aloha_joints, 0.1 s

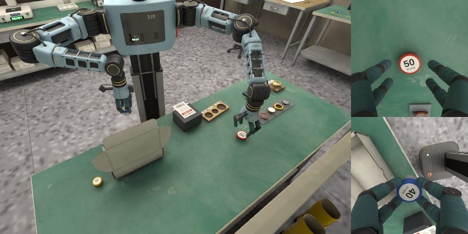R joints 91 52 -107 131 -101 77 90, 344 -151 171, 0 0 -100, -98 18 0, 22, tips 19 -19 130, 19 19 131, -19 20 131, -19 -20 131. L joints 88 48 -122 65 104 -60 31, 537 386 79, -1 0 -100, -95 -30 1, 60, tips 19 38 131, 19 -38 131, -19 -38 131, -19 38 131. Torso joints 782. Base. Camera 1036 -83 752, -69 17 -70, 25 97 -1
[1.543, 0.833, -2.132, 1.141, 1.818, -1.042, 0.549, 0.54, 0.019, 0.038, 0.131, 0.019, -0.038, 0.131, -0.019, -0.038, 0.131, -0.019, 0.038, 0.131, 1.589, 0.912, -1.874, 2.280, -1.755, 1.346, 1.572, 0.20, 0.019, -0.019, 0.130, 0.019, 0.019, 0.131, -0.019, 0.020, 0.131, -0.019, -0.020, 0.131, 0.782, 0.000, 0.000, 0.000]

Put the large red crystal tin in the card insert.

[1.498, 0.815, -2.126, 1.099, 1.826, -1.015, 0.529, 0.54, 0.019, 0.038, 0.131, 0.019, -0.038, 0.131, -0.019, -0.038, 0.131, -0.019, 0.038, 0.131, 1.590, 0.912, -1.874, 2.279, -1.754, 1.347, 1.572, 0.06, 0.018, -0.011, 0.128, 0.021, 0.004, 0.125, -0.017, 0.005, 0.125, -0.017, -0.004, 0.125, 0.782, 0.000, 0.000, 0.000]
